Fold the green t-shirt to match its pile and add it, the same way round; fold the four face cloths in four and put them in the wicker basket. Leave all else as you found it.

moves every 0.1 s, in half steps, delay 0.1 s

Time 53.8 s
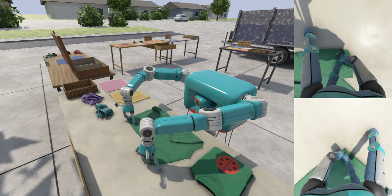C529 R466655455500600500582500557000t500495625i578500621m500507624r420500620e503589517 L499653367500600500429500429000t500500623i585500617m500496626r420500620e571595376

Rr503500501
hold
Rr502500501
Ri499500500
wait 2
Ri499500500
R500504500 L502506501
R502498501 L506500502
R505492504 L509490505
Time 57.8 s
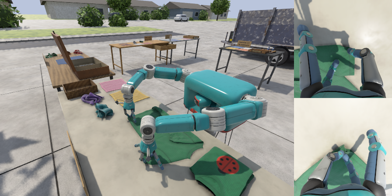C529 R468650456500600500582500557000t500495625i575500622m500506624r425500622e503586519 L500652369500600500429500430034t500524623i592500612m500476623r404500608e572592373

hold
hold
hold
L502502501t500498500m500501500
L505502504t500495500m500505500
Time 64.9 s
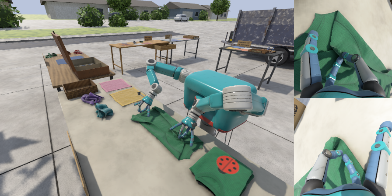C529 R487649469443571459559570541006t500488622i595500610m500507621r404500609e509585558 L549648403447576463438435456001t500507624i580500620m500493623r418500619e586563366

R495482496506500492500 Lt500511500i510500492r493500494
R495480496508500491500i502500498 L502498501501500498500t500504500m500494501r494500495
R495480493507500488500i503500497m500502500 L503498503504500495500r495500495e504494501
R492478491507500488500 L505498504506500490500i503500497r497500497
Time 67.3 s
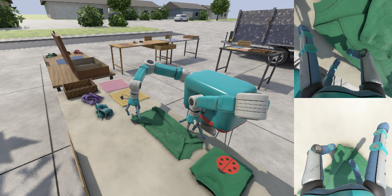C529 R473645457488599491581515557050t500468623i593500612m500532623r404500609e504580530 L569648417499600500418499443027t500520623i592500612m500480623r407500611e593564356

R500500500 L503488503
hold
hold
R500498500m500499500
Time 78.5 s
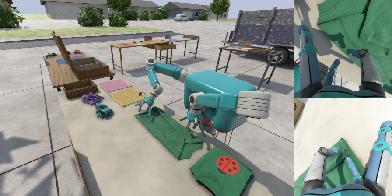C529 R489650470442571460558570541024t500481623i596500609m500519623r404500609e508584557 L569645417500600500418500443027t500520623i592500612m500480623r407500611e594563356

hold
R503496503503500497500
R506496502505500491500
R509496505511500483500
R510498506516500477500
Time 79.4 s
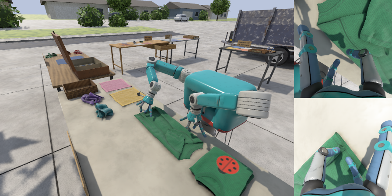C529 R492651472460587472571549550024t500481623i596500608m500519623r404500609e509578555 L569645417500600500418500443027t500520623i592500612m500480623r407500611e594563356

R518502510519500474500e497486482
R517502511518500473500e497492482
R517502511518500473500
R518502513519500474500
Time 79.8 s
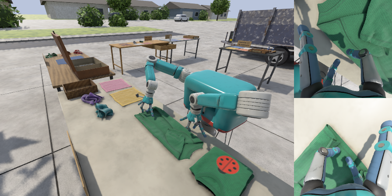C529 R496652475478596485579527555024t500481623i596500608m500519623r404500609e508576551 L569645417500600500418500443027t500520623i592500612m500480623r407500611e594563356

R519500511516500477500
R521498512513500482500
R520498514509500486500
R518496513508500491500
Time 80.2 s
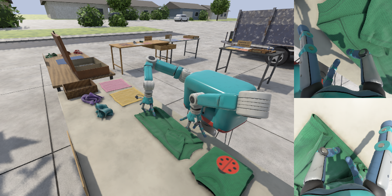C529 R500653477495600497582506557024t500481623i596500608m500519623r404500609e507576548 L569645417500600500418500443027t500520623i592500612m500480623r407500611e594563356

R514490509504500495500
R512482505
R512470502
R513460500
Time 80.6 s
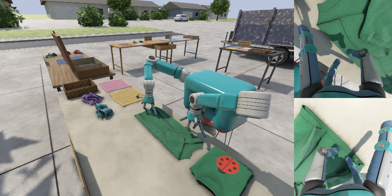C529 R503651479500600500582500557024t500481623i596500608m500519623r404500609e508575548 L569645417500600500418500443027t500520623i592500612m500480623r407500611e594563356

R513450497
R509446495
R507454495
R505470497
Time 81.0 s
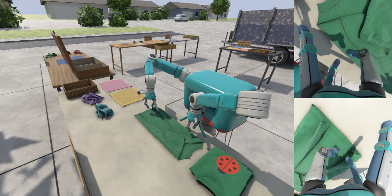C529 R505641479500600500582500557024t500481623i596500608m500519623r404500609e510571549 L569645417500600500418500443027t500520623i592500612m500480623r407500611e594563356

R503484500
hold
hold
hold
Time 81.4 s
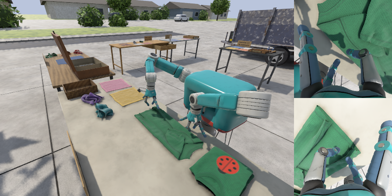C529 R506638478500600500582500557024t500481623i596500608m500519623r404500609e510570549 L569645417500600500418500443027t500520623i592500612m500480623r407500611e594563356

hold
B500500501
B500500510
B500500526
R503496497 B500500544
R503496497e501492496 B500502556
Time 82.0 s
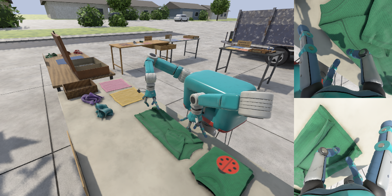C529 R505638475500600500580500560024t500481623i596500608m500519623r404500609e508570546 L571645416500600500420500440027t500520623i592500612m500480623r407500611e598563355

L501498498 B500504561
B500505560
B500508551
B500510537
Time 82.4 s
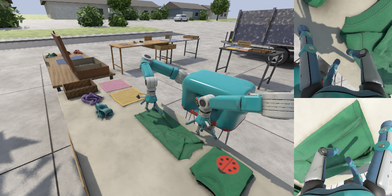C529 R506638455500600500568500573024t500481623i596500608m500519623r404500609e496569525 L581645409499600500432500427027t500520623i592500612m500480623r407500611e618563354

B500512520
hold
R502496504 L502496504
R502496504
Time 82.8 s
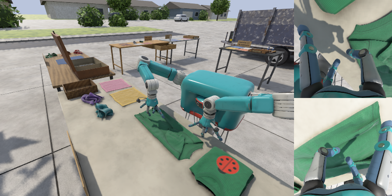C529 R507638447500600500563500578024t500481623i596500608m500519623r404500609e492569517 L585645407500600500437500422027t500520623i592500612m500480623r407500611e626563354

hold
hold
hold
R502496494500496500500t500495500m500505500 L500496500500504500500t500504500m500495500 B500500500
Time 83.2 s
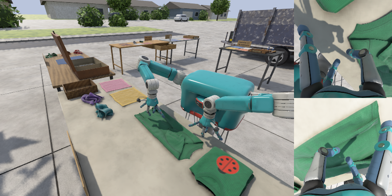C529 R507638448500600500563500578024t500481623i596500608m500519623r404500609e492569517 L585645407500600500437500422027t500520623i592500612m500480623r407500611e626563355

R506494484500492500500t500494500m500506500 L498494499500508500500
R512492471500484500500 L497492497500514500500
R515490458500476500500 L492492494500520500500
R517492446500470500500 L489490491500528500500
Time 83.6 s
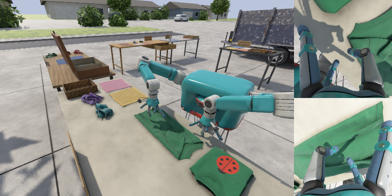C529 R509637444500600500558500582034t500476623i596500608m500523623r404500609e492569513 L585645407500600500432500426034t500524623i592500612m500476623r407500611e626563355

R520490439500466500500 L491488492500532500500
R523490436500464500500 L491490492500532500500
R522494437499464502500 L490492494500532500500
R522496440499464502500 L490492494500534500500
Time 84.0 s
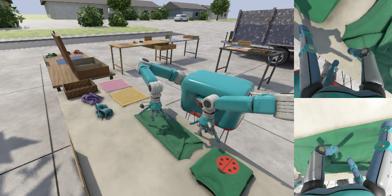C529 R512636431500600500536500593036t500475623i596500608m500524623r404500609e493570500 L582643405500600500418500443035t500524623i592500612m500476623r407500611e627564353

R523494441500464500500 L492492494500534500500
R526496441500464500500 L492492494502532501500
R526496441500464500500e525506440 L492494494500532500500
R528496445500464500500e527502447 L494496495500534500500
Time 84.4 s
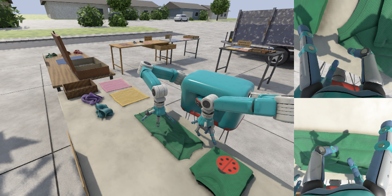C529 R517635417500600500509500600036t500475623i596500608m500524623r404500609e497572486 L580642403500600500406500466035t500524623i592500612m500475623r407500611e627566352

R528498448497466500500e525508448 L494496495500534500500
R530500449497466500500 L495496493500532500500
R530502449500464500500 L495498496500532500500
R530504449500464500500 L495498496499532502500
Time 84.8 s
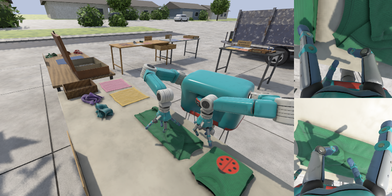C529 R523635405500600500482500598036t500475623i596500608m500524623r404500609e503574474 L578641401500600500400500491035t500524623i592500612m500475623r407500611e627568352

R530506449499464502500 L495500496499532502500
R530508452499464502500 L495500496500532500500e500506497
R530512452500464500500 L497502495500534500500
R530514452500464500500 L497504495500534500500
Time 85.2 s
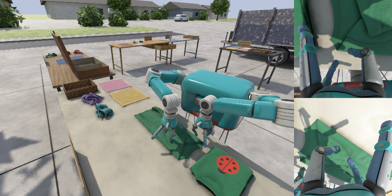C529 R529637394500600500456500590036t500475623i596500608m500524623r404500609e510578463 L577642400500600500401500515035t500524623i592500612m500475623r407500611e626569351

R530514452498464499500 L497504495502532501500
R531516453497464500500 L498504496500532500500
R532516456499464502500 L498506496500532500500
R528516461499468502500 L498506499500530500500
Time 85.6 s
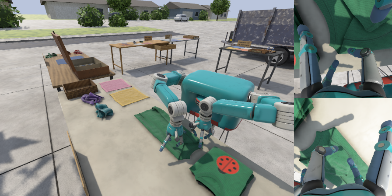C529 R535641383500600500433500574036t500475623i596500608m500524623r404500609e519583454 L576643399500600500408500539035t500524623i592500612m500475623r407500611e626572350

R523514467500474500500 L498504499500524500500
R515510479500482500500 L500502500500516500500e500500500
R512504489500488500500 L500502500500510500500
R505500497
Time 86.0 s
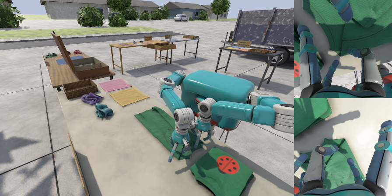C529 R540645376500600501419500559036t500475623i596500608m500524623r404500609e529587447 L576645398500600500417500556035t500524623i592500612m500475623r407500611e626573350

hold
hold
hold
R502502501 L502502501
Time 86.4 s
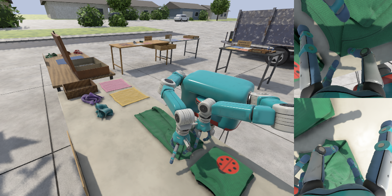C529 R541645375500600501418500557036t500475623i596500608m500524623r404500609e530588446 L575645398500600500418500558035t500524623i592500612m500475623r407500611e626573350

R502510501 L502508501
R502520504 L500516503
R502526504 L500522503
R502526504 L500524503
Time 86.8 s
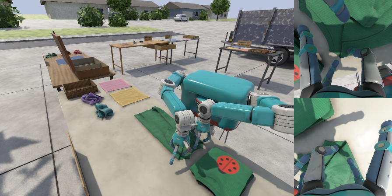C529 R541648375500600501418500557036t500475623i596500608m500524623r404500609e529589447 L575647398500600500418500557035t500524623i592500612m500475623r407500611e625575350

R503524505 L500524503
R502520504 L500518503
R500514503 L500512503
R503506503
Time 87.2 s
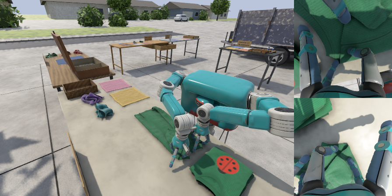C529 R541654376500600501418500557036t500475623i596500608m500524623r404500609e528592447 L575653399500600500418500557035t500524623i592500612m500475623r407500611e623578349

Lt500501501
Rm500501501 Lt500502501
hold
Rt500504500m500498501 Lt500498501m500504500r497500497
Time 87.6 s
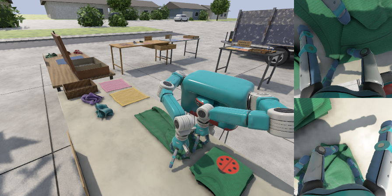C529 R541655376500600500418500557035t500475623i596500608m500524622r404500609e528592447 L575653399500600500418500557034t500523622i592500612m500475623r407500611e623578349

Rt500505500m500497501 Lt500497501m500505500
Rt500505500m500497501 Lt500497501
Rt500505500m500496501 L503502500t500496500m500505500
Rt500505500m500496501 Lt500495500m500505500
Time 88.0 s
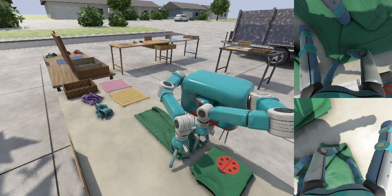C529 R541655376500600500418500557028t500480623i596500608m500521623r404500609e528592447 L575653399500600500418500557028t500520623i592500612m500479623r407500611e623578349

Rt500505500m500496501 Lm500505500
Rt500505500m500496500 Lt500496501m500505500
Rt500505500m500496500 Lt500496501m500505500
Rt500505500m500496501 Lt500496501m500505500
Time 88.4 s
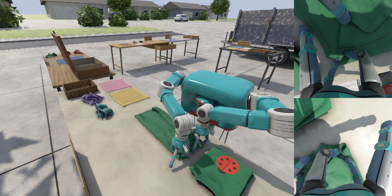C529 R541655376500600500418500557017t500485623i596500608m500516623r404500609e528592447 L575653399500600500418500557018t500515623i592500612m500484623r407500611e623578349

Rt500505500 Lt500496500m500506499
Rt500505500m500497501 Lt500495500m500506499
Rt500505500m500496501 Lt500495500m500506500
Rt500506500m500496501 Lt500496500m500505500
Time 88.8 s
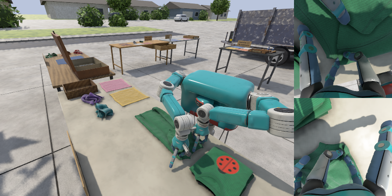C529 R541655376500600500418500557007t500491624i596500608m500511623r404500609e528592447 L575653399500600500418500557007t500509623i592500612m500489623r407500611e623578349

Rt500506499m500496500 Lt500501500m500506499
Rt500507499m500495500 L503502500500500500500m500508501
Rt500505498m500498499 Lm500509501
Rt500510494i498500502m500488493r501500501 Lt500498500m500508500
